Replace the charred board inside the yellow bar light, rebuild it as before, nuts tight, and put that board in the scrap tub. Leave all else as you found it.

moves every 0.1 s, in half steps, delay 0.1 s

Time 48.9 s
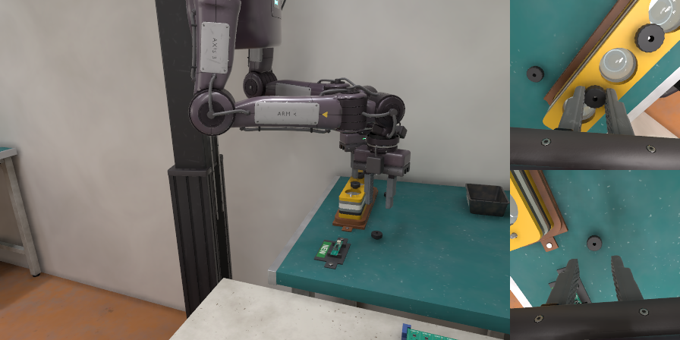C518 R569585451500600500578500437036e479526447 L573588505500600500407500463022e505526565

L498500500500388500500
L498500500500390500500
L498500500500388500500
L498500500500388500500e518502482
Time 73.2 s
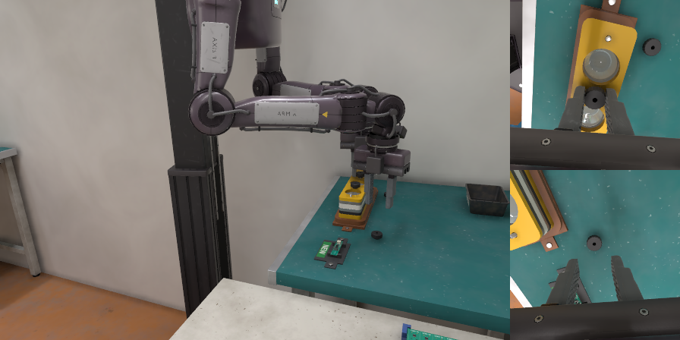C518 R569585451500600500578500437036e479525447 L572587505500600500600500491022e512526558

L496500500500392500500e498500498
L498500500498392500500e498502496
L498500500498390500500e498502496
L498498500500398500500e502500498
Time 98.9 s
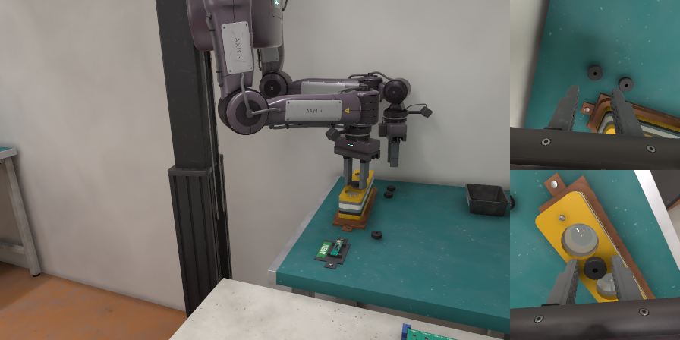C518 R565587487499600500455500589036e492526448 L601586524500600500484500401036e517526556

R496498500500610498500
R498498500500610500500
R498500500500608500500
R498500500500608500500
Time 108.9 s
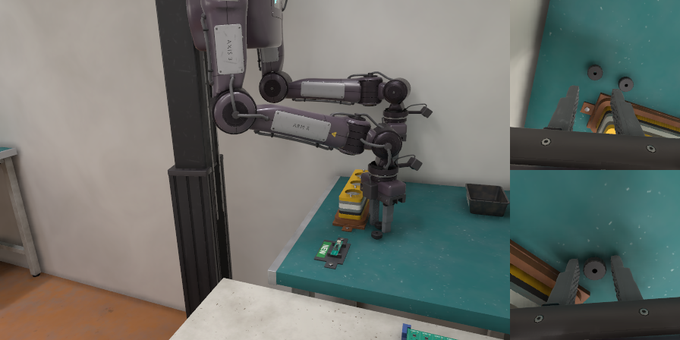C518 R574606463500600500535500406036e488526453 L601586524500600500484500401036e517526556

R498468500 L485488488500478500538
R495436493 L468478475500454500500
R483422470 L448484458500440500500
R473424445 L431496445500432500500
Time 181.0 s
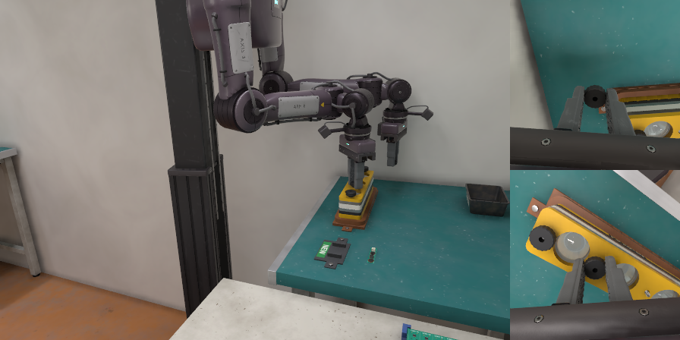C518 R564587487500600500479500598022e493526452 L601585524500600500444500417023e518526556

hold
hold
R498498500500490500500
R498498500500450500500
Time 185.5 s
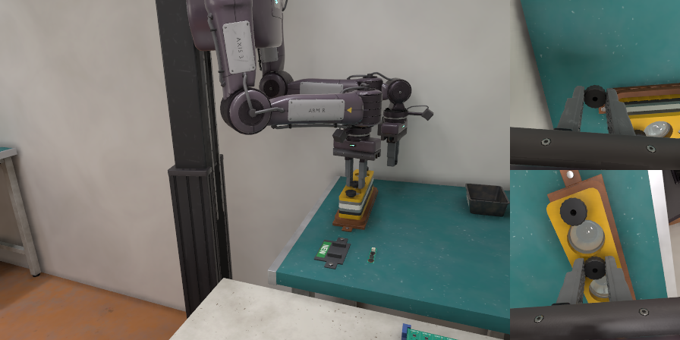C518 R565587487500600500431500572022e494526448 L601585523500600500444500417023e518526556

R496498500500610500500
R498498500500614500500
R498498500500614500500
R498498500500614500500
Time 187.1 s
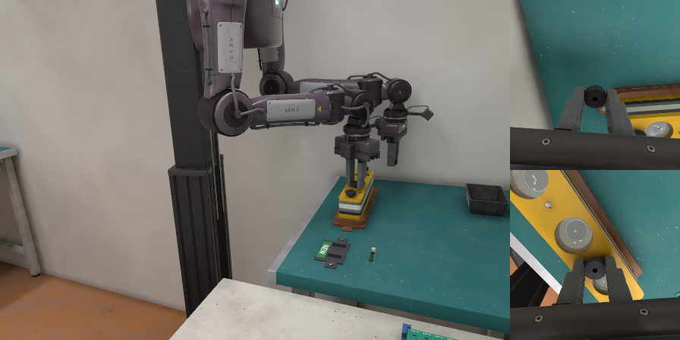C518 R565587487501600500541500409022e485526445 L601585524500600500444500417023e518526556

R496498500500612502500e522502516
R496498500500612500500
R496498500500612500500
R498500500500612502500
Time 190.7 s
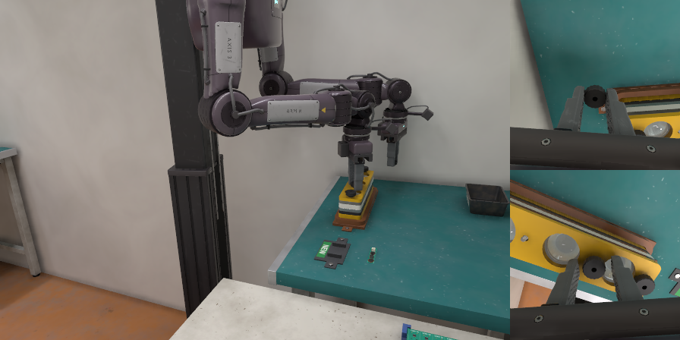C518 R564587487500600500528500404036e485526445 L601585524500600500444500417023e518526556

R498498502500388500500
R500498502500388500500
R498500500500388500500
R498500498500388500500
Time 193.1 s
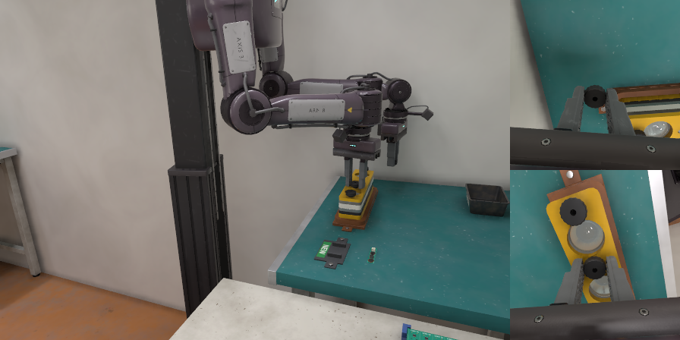C518 R565587487500600500421500561023e495526448 L601585524500600500444500417023e518526556

hold
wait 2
R498500500500548500490
R498500500500596500500
R498500500500612498500
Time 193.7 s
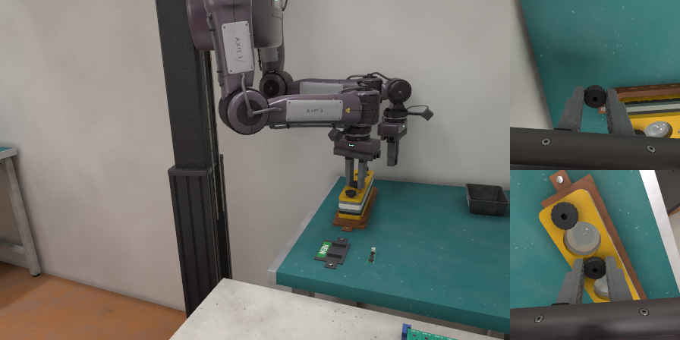C518 R565587487500600500447500585023e493526448 L601585524500600500444500417023e518526556

R498500500500614500500
R498500500500614500500
R498500500500614500500
R498500498500612500500
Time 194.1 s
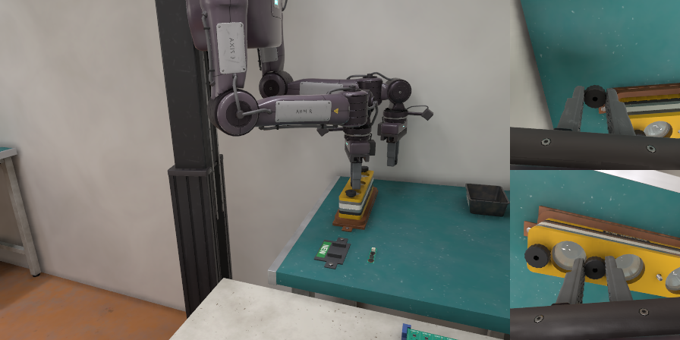C518 R565587487500600500522500598023e489526447 L601585524500600500444500417023e518526556

R498500498500612500500
R498500498500612500500
R496500500500612500500
R496500500500612500500
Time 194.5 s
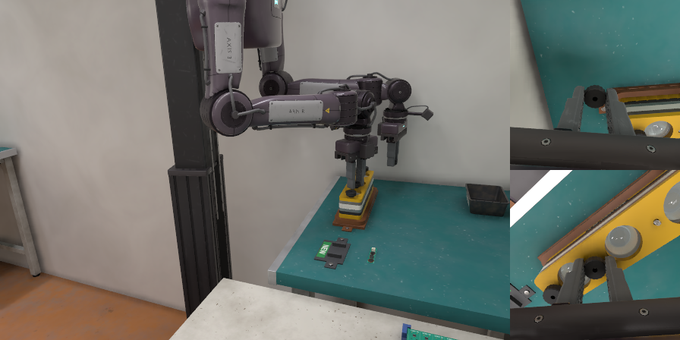C518 R565587487500600500593500536023e485526445 L601585524500600500444500417023e518526556

R496500500500612500500
R496500500500612500500
R496500500500612500500
R496500500500612500500
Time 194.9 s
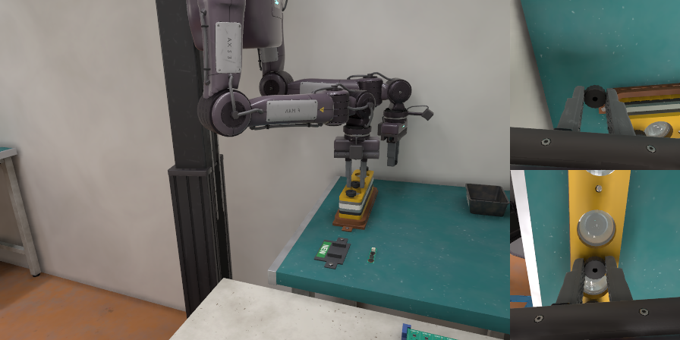C518 R565587487500600500588500452023e484526445 L601585524500600500444500417023e518526556

R496500500500612500500
R496500500500612502500
R496500500500612502500
R496500500500612500500e520502516
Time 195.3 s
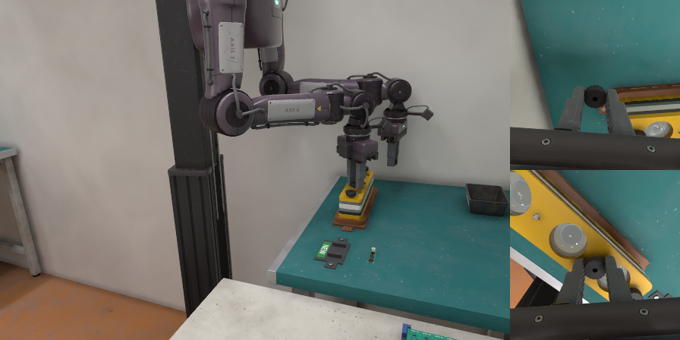C518 R565587487500600500520500402023e486526445 L601585524500600500444500417023e518526556

R496500500500612500500
R496500500500612500500
R496500500500612500500
R496500500500612500500
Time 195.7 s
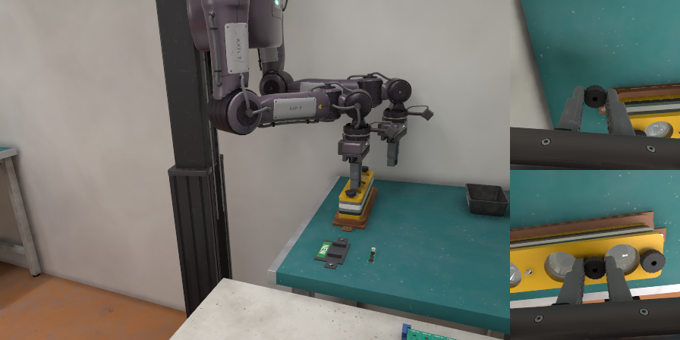C518 R565587487500600500438500422023e490526449 L601585524500600500444500417023e518526556

R496500500500612500500
R496500500500612500500e507500513
R498500500500612500500e500500504
R498500500500612500500e500500504
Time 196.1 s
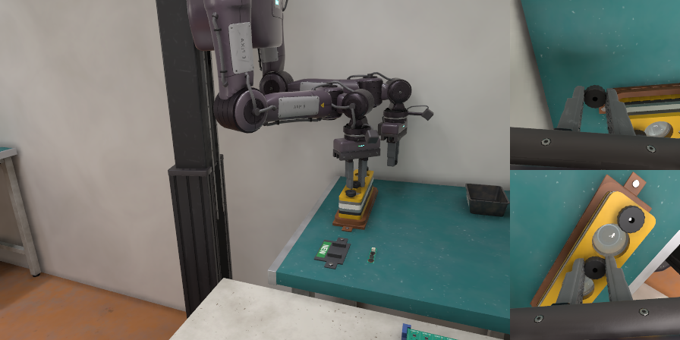C518 R565587487500600500400500498023e492526452 L601585524500600500444500417023e518526556

R498500500500612500500e500500504
R498500500500612500500e500502504
R498500500500612500500e500502502
R498500500500612500500e500500502
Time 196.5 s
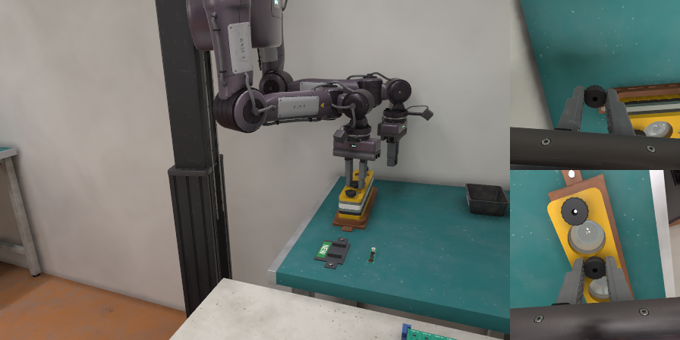C518 R565588487500600500434500575023e492526452 L601586524500600500444500417023e518526556

R498500500500604500513e500500504
R498500500500564500500
hold
R498500500500502500500
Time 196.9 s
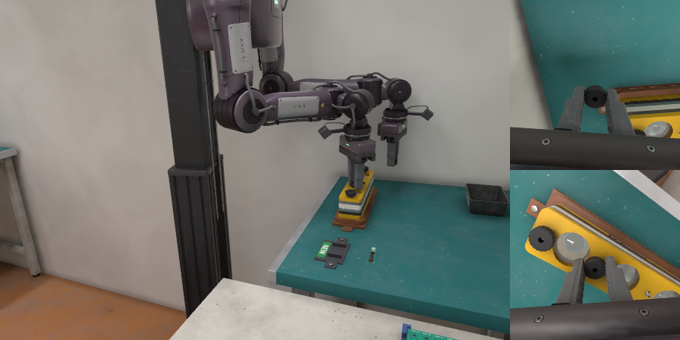C518 R564588487500600500478500598025e492526452 L601585524500600500444500417023e518526556

hold
hold
R498498498500492500500
R498498498500452498500
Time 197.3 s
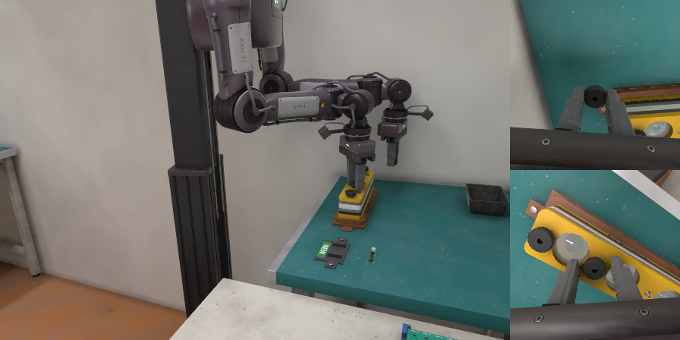C518 R564588487499600500476500597036e492526452 L601585524500600500444500417023e518526556

R498498500500408498500
R498498500500390500500
R498498498500388500500
R498498500500388500500
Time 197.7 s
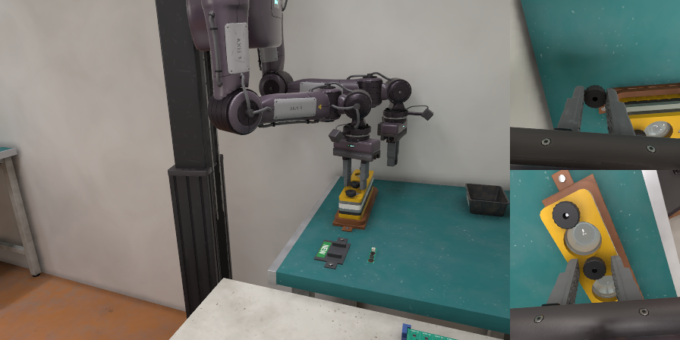C518 R565588487500600500421500561036e490526449 L601585524500600500444500417023e518526556

R498500500500388500500
R498500500502388500500
R498498500502388500500
R498498500500388500500
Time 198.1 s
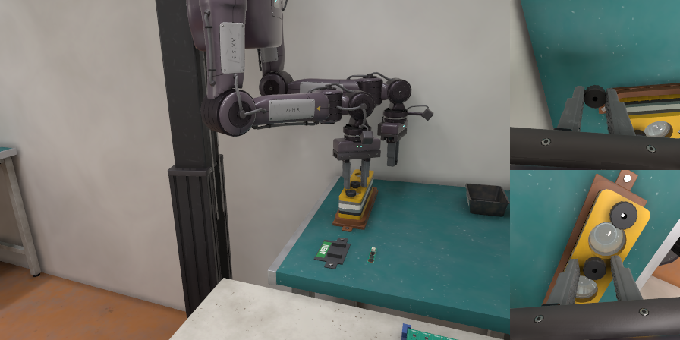C518 R565588487500600500405500468036e486526445 L601585524500600500444500417023e518526556

R498500500500388500500
R498498500500388500500
R498498500500388500500
R498500500502388500500
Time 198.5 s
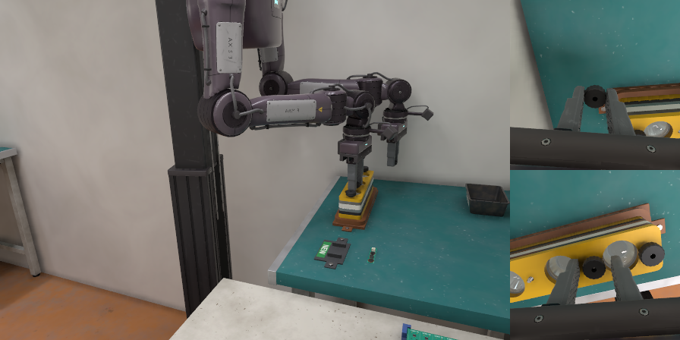C518 R564588487500600499464500407036e485526444 L601585524500600500444500417023e518526556

R498500500502388500500
R498498502500388500500
R500498502500388500500
R500498500500388500500
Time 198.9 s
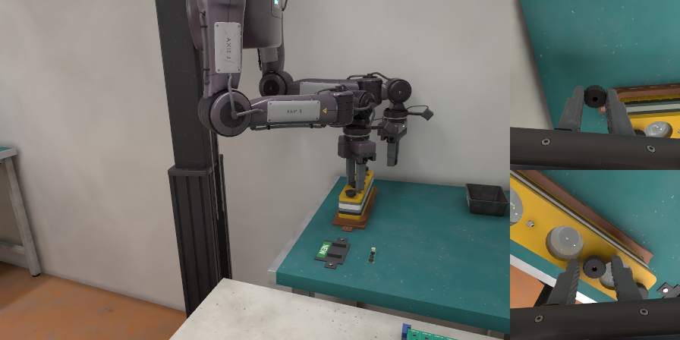C518 R564588487500600500548500412036e485526445 L601585523500600500444500417023e518526556

R498500500500388500500
R498500500500388500500
R498498500500388500500
R498498500500388500500e531500509
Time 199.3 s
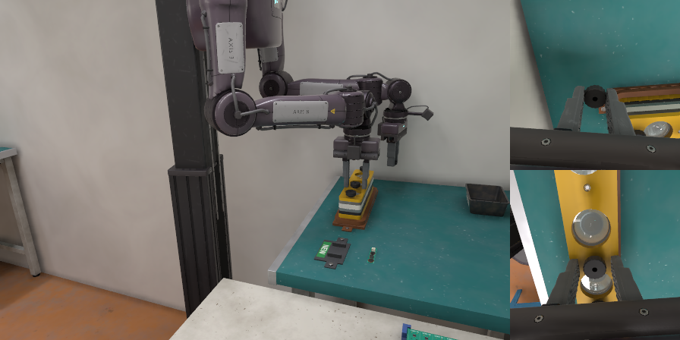C518 R565588487500600500598500480036e488526446 L601585523500600500444500417023e518526556

R498500500500388500500
R498500500500388500500
R498500500500388500500e521500506
R498498500500388500500e510500505
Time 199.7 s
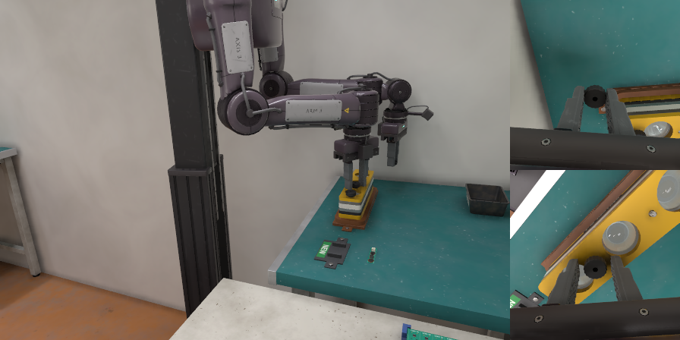C518 R565588487500600500578500563036e495526447 L601586524500600500444500417023e518526556

R496498502500388500500e504500504
R496498502500388500500e502498502
R498500500500388500500e502500500
R498500500500388500500e502500500
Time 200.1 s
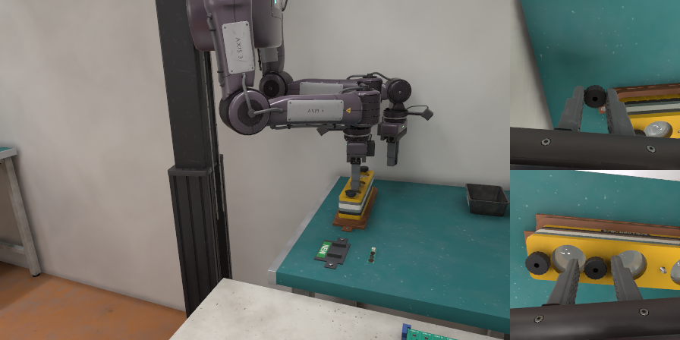C518 R564588487500600500503500600036e495526447 L601585524500600500444500417023e518526556

R498500500500388500500e502500500
R498498500500386500500e504500500
R498498500500394500479e506500501
R498498500500436500500
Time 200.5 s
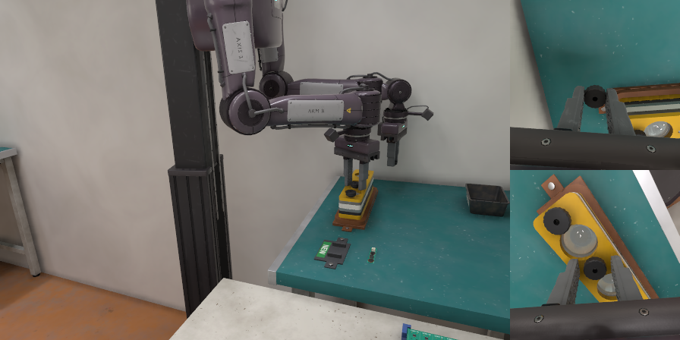C518 R564588487500600500427500568036e495526447 L601585524500600500444500417023e518526556

R498500500500478500500
hold
hold
hold
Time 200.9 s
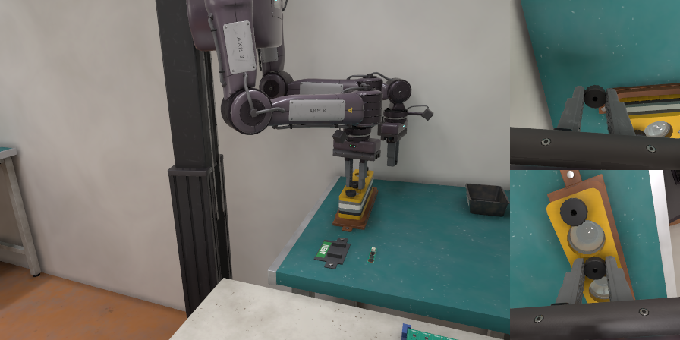C518 R564588487500600500420500561023e496526447 L601585524500600500444500417023e518526556

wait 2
R498498500500548500500
R498498500500596500500
R498498500500610500500
R498498500500610500500
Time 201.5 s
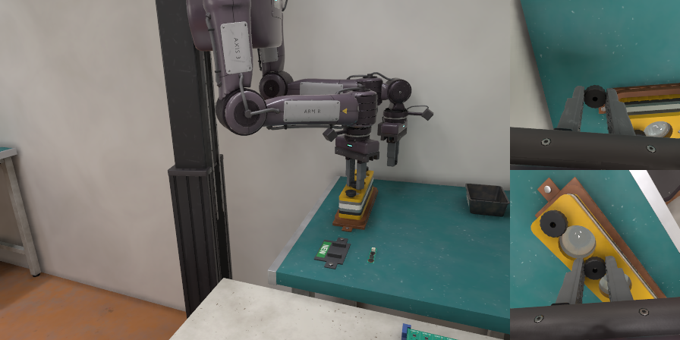C518 R565588487500600500466500594023e491526447 L601585524500600500444500417023e518526556

R498498500500610500500
R498498500500610500500
R498498500500610500500
R498498498500610500500
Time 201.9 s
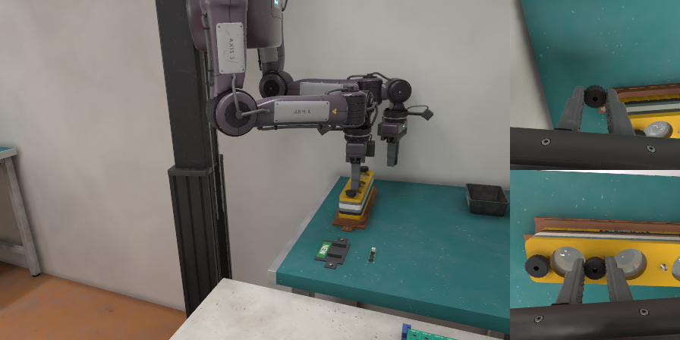C518 R565588487500600500549500587023e487526446 L601585524500600500444500417023e518526556

R498498498500608500500
R498498500500608500500
R496498498500610500500
R496498498498610500500
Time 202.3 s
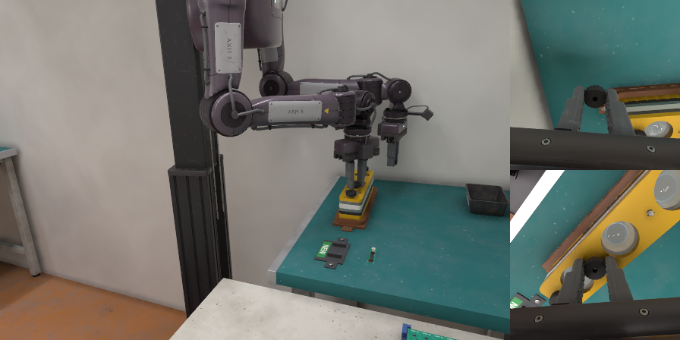C518 R565588487500600500598500521023e485526445 L601585524500600500444500417023e518526556

R496498498498610500500
R496498500500610500500
R496498500500610500500
R496498500500608500500
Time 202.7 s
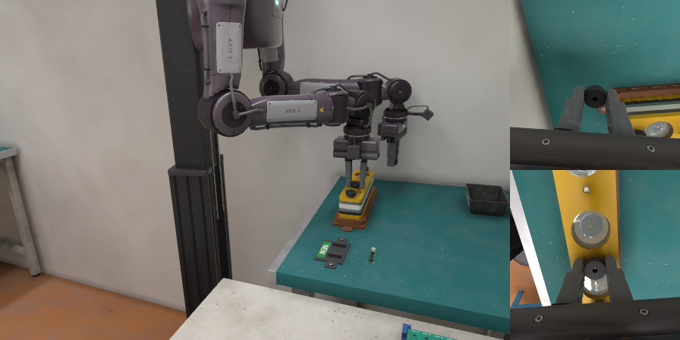C518 R565588487500600500580500440023e485526445 L601585524500600500444500417023e518526556

R496500498500608500500
R496500500500608500500
R496500500500610502500e518502516
R496500500500610502500
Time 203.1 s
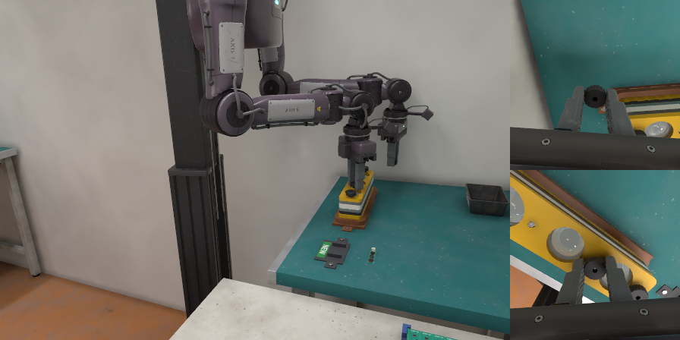C518 R565588487500600500508500400023e487526446 L601585524500600500444500417023e518526556

R496498500500610500500
R496498500500610500500
R496500500500608500500
R496500500500610500500
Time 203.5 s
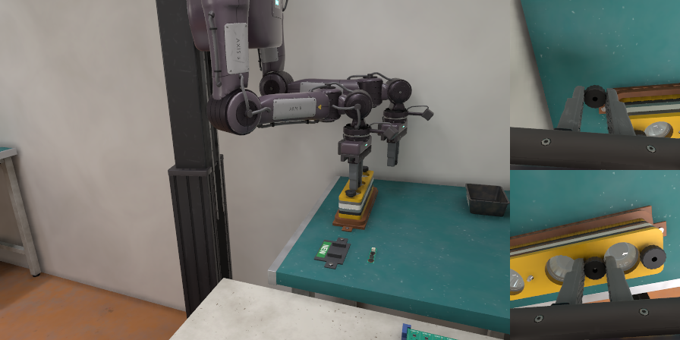C518 R565588487500600500431500427023e490526449 L601585524500600500444500417023e518526556

R496500500500612500500
R498500500500612500500e511498515
R498500498500612500500e502500502
R496498496500612500500e500500500
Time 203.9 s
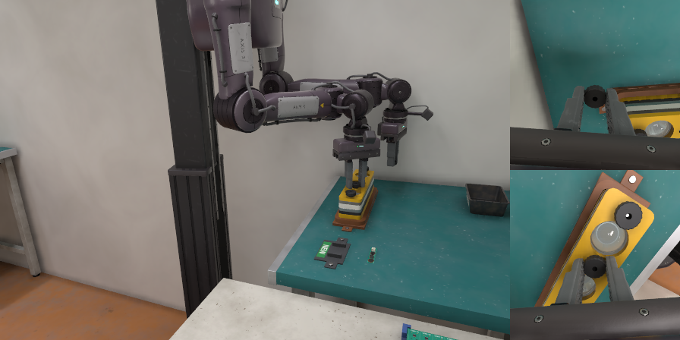C518 R565588487500600500400500504023e492526452 L601586524500600500444500417023e518526556

R496498498500612500500e500500502
R496498500500614500500e500500502
R496498500500614500500e502502504
R496500500500604500500e502502502
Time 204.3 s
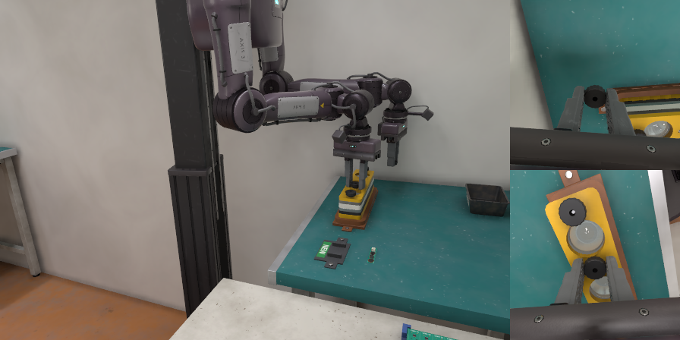C518 R564588487500600500437500578023e492526452 L601585523500600500444500417023e518526556

R498500500500564500500
R498498500500524500500
hold
hold
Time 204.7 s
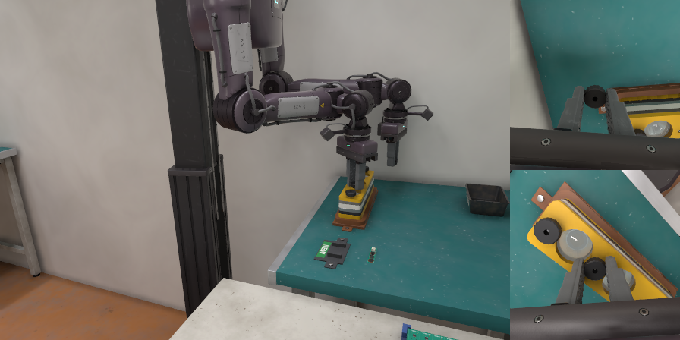C518 R564588487500600500461500592023e492526452 L601585523500600500444500417023e518526556

R498498500500522500500
R498498500500538500500e500500504
R500498500500528500500
R498498500500512500512
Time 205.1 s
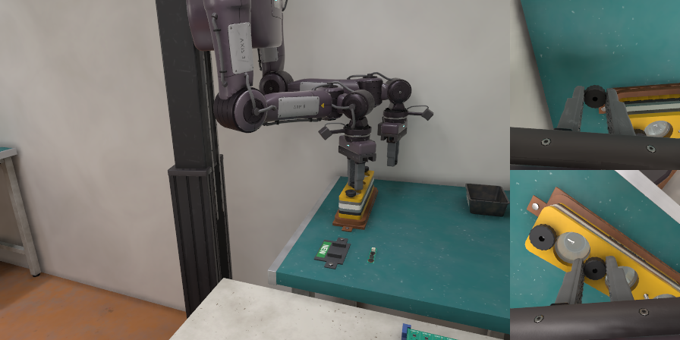C518 R564588487499600500477500597024e492526452 L601585524500600500444500417023e518526556

hold
hold
hold
hold
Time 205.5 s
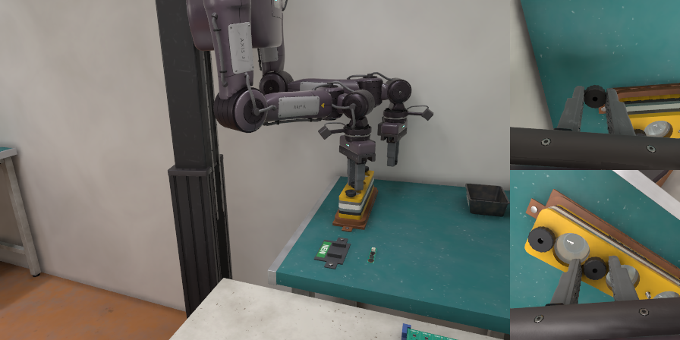C518 R564588487500600500478500598036e493526452 L601585524500600500444500417023e518526556

hold
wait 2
R498486500500476498500
R498472496500448498489 L498496500500494500500
R497478472500424500500 L492488495500456500500
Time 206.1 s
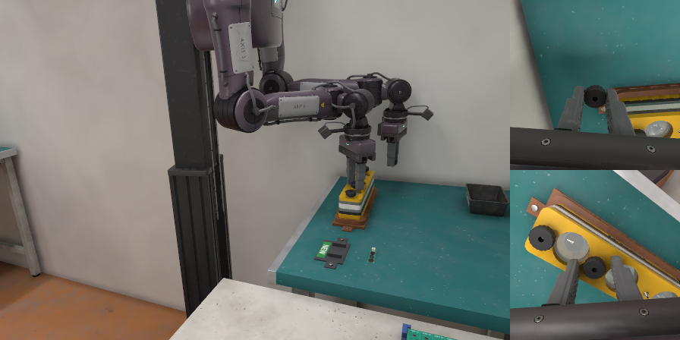C518 R564586487500600500466500594036e493526448 L601585524500600500445500417023e518526556

R493492447500406502500 L485480490500414500500
R492498439500400500500 L471486485500396500500
R492498439502400500500 L462496482500394500500
R492498439500400500500 L458500482502394500500
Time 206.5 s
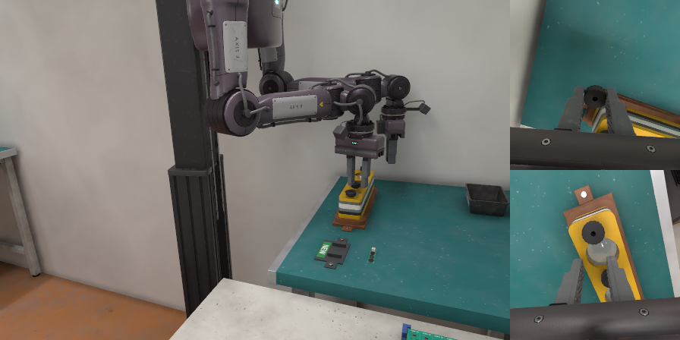C518 R564584476500600500412500548025e484526442 L597583521500600500506500400023e517526558

R494498439500398500500 L460500480500394500500
R496498439500398500500 L460500478500392500500
R494498441500398500500 L460502480500392500500
R494498441500398500500 L460502480500394500500
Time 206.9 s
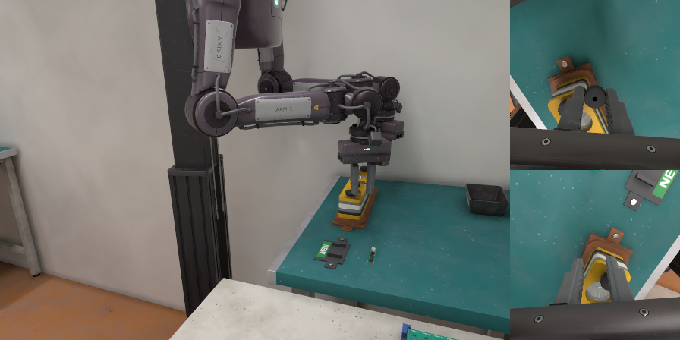C518 R563583462500600500404500472025e475525443 L588583516500600500578500438023e517526559

R494498441500400500500 L458502480500394500500e495502506
R494498441500398500500 L458502480500392500500e487502513
R494498441500398500500 L460500482498392500500e485502511
R494498441500398500500 L460500480498392500500e485500509
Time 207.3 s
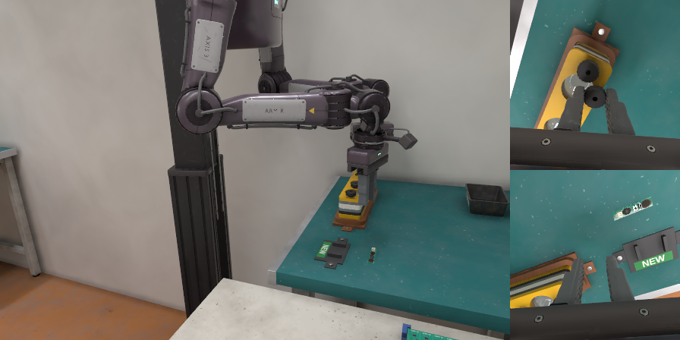C518 R562583448500600500452500412025e471524448 L579584512500600500599500515023e516526562

R494502443500398500500 L460502480500392500500e485498509
R495510449500398500500 L460502482500396500500e489498509
R496518459500398500500 L464500482498406500500e493500507
R497526470500398500500 L479500490500442500500e496500504
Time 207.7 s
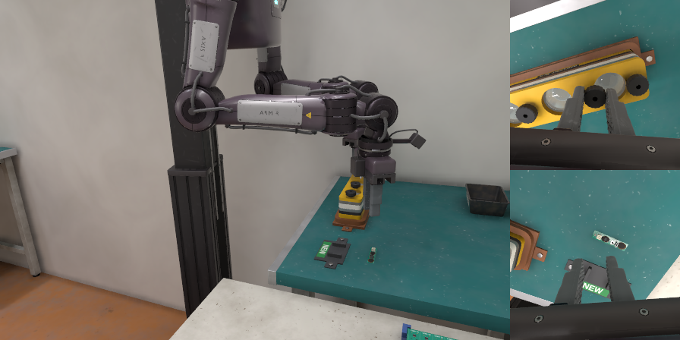C518 R561585436500600500528500404025e473525452 L571584507500600500558500582023e513526564

R498534480500400498500 L492500497
R499542490500408498500
R496542496498420500500
R498524498500454500500
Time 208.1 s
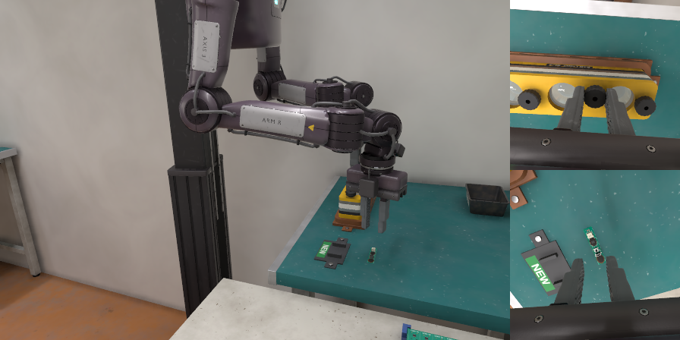C518 R561594432500600500586500448025e475525445 L569584506500600500544500590023e513526564

R498506500500486500500 L498498502
hold
hold
hold
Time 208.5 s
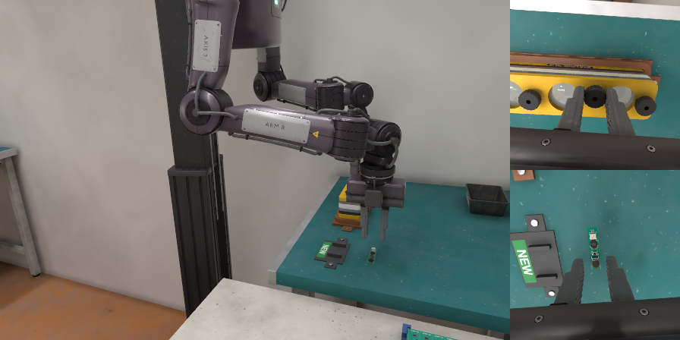C518 R561596432500600500592500460025e476525444 L569584506500600500544500590023e513526564

hold
R500498502 L500500502500498500500
R500498504
hold
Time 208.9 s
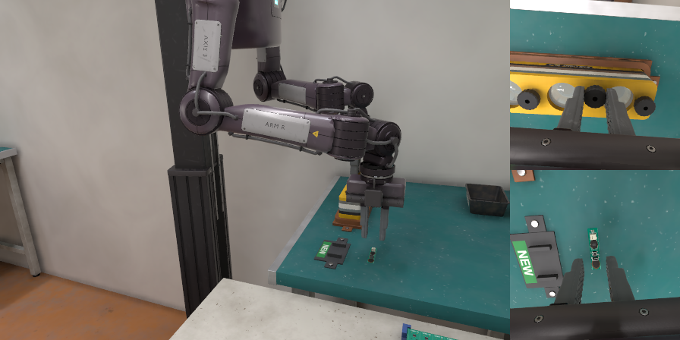C518 R561596432500600500592500460025e476525444 L569584506500600500543500590023e513526564

hold
hold
R494522495 L513498495
R493544491 L525498489
R497540492 L517502492
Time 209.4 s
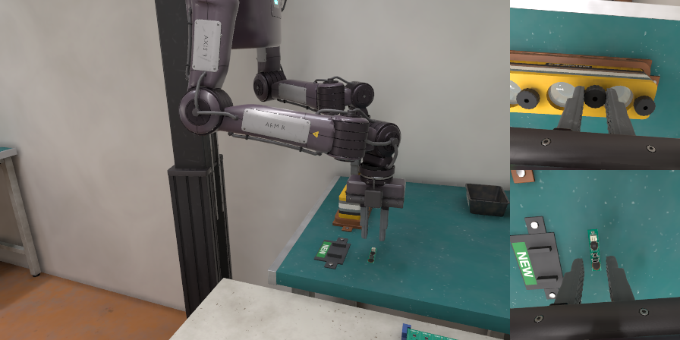C518 R560599432500600500592500460025e476525441 L571584506500600500543500590023e515526562

R498524496 L504508498
R498516502
R498514504
hold
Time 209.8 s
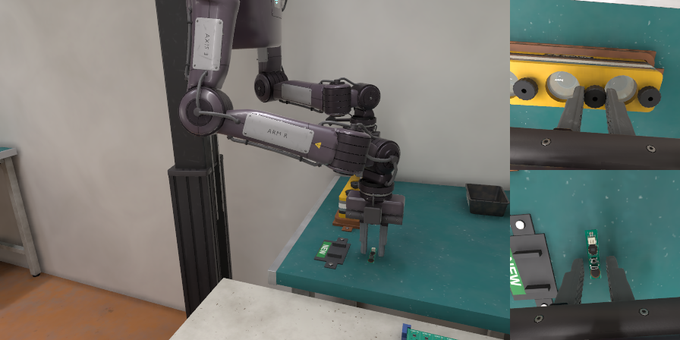C518 R560605431500600500592500460025e476524438 L573585505500600500543500590023e513526560

hold
hold
R498500502500500500482
hold
